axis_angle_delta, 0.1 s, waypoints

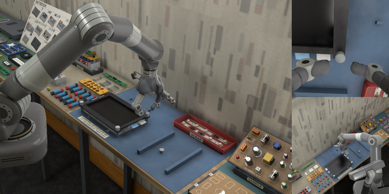R 589 183 67, 0 0 -100, 88 47 0, 33, tips 0 -29 158, 30 124 157, 0 27 160, -30 125 157. Base. Camera 222 -1080 899, 23 83 -50, 97 -25 3

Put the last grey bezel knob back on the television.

position: 0.1 -5.5 0.7; rotation: 0.83 0.55 -0.02 0.5; gripper: 3.4; thumb: 0.0 -0.1 0.0; index: 0.0 0.1 0.0; middle: 0.0 0.1 0.1; ring: 0.0 0.0 0.0
base: 0.0 0.0 0.0
